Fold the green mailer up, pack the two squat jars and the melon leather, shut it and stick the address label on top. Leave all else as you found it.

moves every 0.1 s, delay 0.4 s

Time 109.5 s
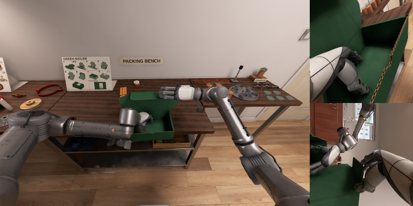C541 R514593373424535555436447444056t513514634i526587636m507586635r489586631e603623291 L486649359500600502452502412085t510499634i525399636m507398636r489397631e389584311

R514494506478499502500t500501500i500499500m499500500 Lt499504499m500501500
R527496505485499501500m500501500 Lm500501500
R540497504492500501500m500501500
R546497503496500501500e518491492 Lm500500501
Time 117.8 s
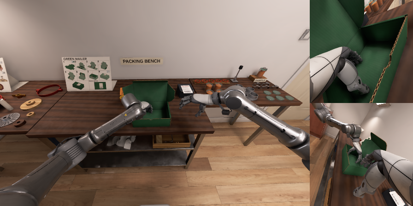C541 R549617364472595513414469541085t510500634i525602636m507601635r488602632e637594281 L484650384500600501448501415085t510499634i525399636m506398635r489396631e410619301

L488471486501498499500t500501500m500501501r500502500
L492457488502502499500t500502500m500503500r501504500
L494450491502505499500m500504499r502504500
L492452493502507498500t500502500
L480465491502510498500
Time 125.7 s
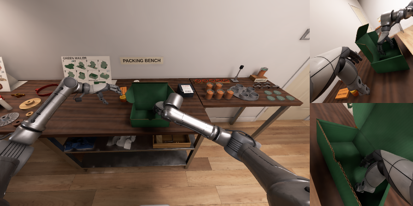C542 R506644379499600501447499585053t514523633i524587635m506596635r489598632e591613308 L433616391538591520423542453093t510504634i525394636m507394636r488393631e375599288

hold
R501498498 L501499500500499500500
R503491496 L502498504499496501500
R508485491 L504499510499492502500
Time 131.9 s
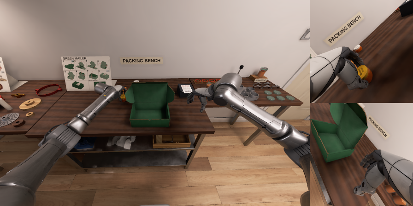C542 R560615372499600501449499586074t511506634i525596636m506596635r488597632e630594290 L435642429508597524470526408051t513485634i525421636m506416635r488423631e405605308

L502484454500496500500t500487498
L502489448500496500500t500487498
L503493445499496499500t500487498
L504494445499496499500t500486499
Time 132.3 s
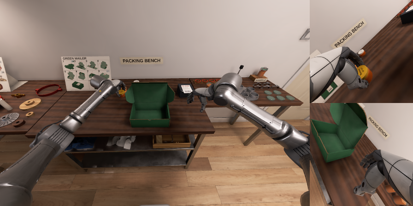C542 R560615372499600501449499586074t511506634i525596636m506596635r488597632e630594290 L436628423507597525472526408051t513485634i525421636m506416635r488423631e400603307

L503493445499495500500t500486499
L503493445499495500500t500486499
L503493445499496500500t500486498r501502500e487511473
L504493447499496500500t500486498e489509476
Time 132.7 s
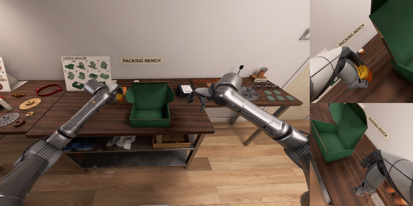C542 R560615373499600501449499586074t511506634i525596636m506596635r488597632e630594290 L437624402506596526478527406051t513485634i525421636m506416635r488423631e391612294

L512492453499496500500t500487498
L522492461499496500500t500487498r500503499
R500499499 L536493473499495500500t500486498
L547493483499495500500t500486499
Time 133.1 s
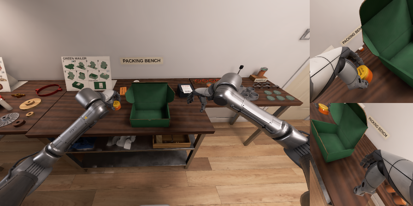C542 R560615373499600501448499586074t511506634i525596636m506596635r488597632e630594290 L438620380504596527484527405051t513485634i525421636m506416635r489423632e385619281

L552493491499496500500t500486499r500502500
L550495499499496500500t500486499
L546499511499496500500t500486499
L543503523499496500500t500486498e539495529
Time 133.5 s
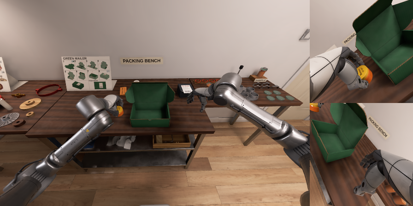C542 R560615373500600501449499586074t511506634i525596636m506596635r488597632e630594290 L449617366503596527491527404051t513485634i525421636m506416635r489423631e389623278

L540506531500496500500t500486498e537492528
L535507532501496500500t499486498e534492523
L522505521t499486498
Lt499486499
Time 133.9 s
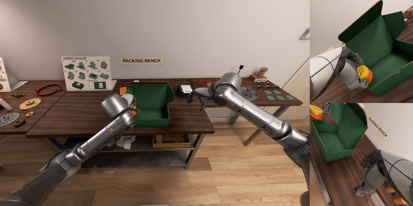C542 R559615373500600501449499586074t511506634i525596636m506596635r488597632e630594290 L469616368501597526497526403051t513485634i525421636m506416635r488423632e406626290

L499499499500500499500t499486499
Lt499486498
Lt499486498
Lt499486498
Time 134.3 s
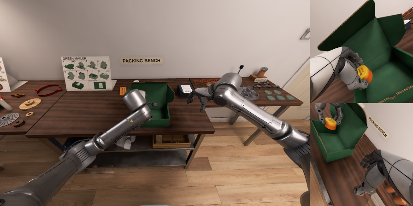C542 R559615372499600501449499586074t511506634i525596636m506596635r488597632e630594290 L482619379499597526502526403051t513485634i525421636m506416635r488423632e419623299

Lt499486498
Lt499486498
L498499499t499486498
Lt499486498
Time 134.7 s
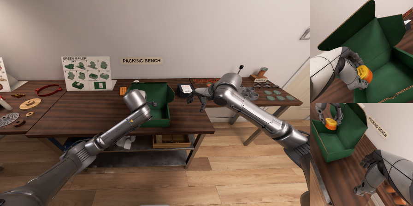C542 R559615373499600501449499586074t511506634i525596636m506596635r488597632e630594290 L482619379500597525502525403051t513485634i525421636m506416635r488423632e420623299

Lt499486498
Lt499486498r500503499
Lt499486498
L500506502t499486498
L501520507t499486498r500502500
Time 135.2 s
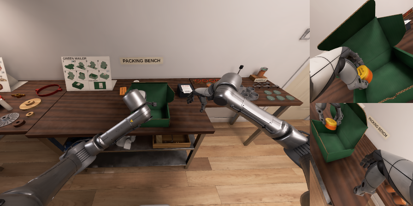C542 R559615373499600501449499586074t511506634i525596636m506596635r488597632e630594290 L481619379500597525502525403051t513485634i525421636m506416635r488423632e419623299

L501532510t499486498
L500535509501500500500t499486498
L500534506t499486498e498508490
L500533503t499486498r501503499e498508490
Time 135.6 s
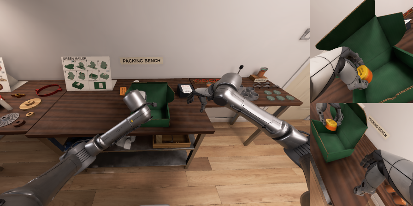C542 R559615373499600501449499586074t511506634i525596636m506596635r488597632e630594290 L482622380500597525502525403051t513485634i525421636m506416635r488424631e419623299

L499527500t498486498e499507491
L499518499t498486498
L499509499t498486498r500502499
L499505499t498486498
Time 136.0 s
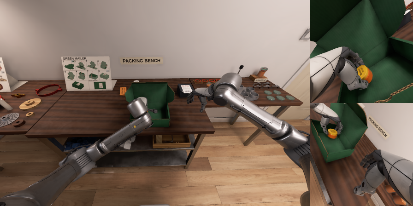C542 R559615373499600501449499586074t511506634i525596636m506596635r488597632e630594290 L482636384499597526502526403051t513485634i525421636m506416635r488423632e419627295

Lt498486498
L499500499t498486499r500501500
Lt498486499
Lt498486499
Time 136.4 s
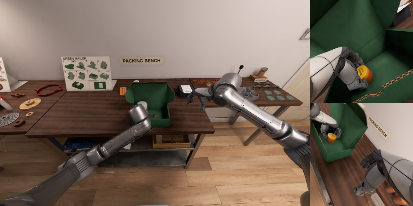C542 R559615373499600501449499586074t511506634i525596636m506596635r488597632e630594290 L482644384499597526502526403051t513485634i525421636m506416635r489423631e419630291

Lt498486498r500502500
L499499499t498487498m500503500
Lt498487498
Lt498487498
Lt498487498r501503499
Lt498486498
Lt498486498
Lt498486498r500502500
Lt498486498
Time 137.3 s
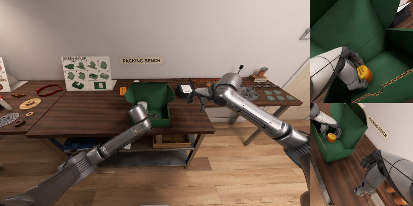C542 R559615373499600501449499586074t511506634i525596636m506596635r488597632e630594290 L482644384499597526502526403051t513485634i525421636m506416636r489423631e419630291

R503499500t500498500i500502500m500502500r500501500 Lt498490499i500505499m500502499r500501500
R516499501t499495500i500505500m500506500r500505500 Lt499497500i500502500m500501500r500501500
R530499503t499495500i500505500 L499500499t500501500i500499500m500499500r500500499
R537499504 Lr500499500
R534499504t500498500 Lt500501500i500499500m500499500
R519498502 Lt500501500i500499500m500499500r500499500
R505498500 L499499500t499503500i500497500m500497500r500496500
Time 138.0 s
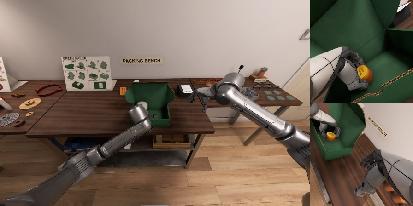C542 R564615373499600501449499586080t511503634i525600636m506600635r488600632e632594289 L482644384500597526502526403052t513486634i525420636m506416636r489423632e419630291

Lt499506500i499491500m500494500r500491500
L499497499t499508500i499487500m500491500r500484500
L499493498t499509500i500486500m500489500r500483500
L499487499t498509500i500488500m500489500r500485500
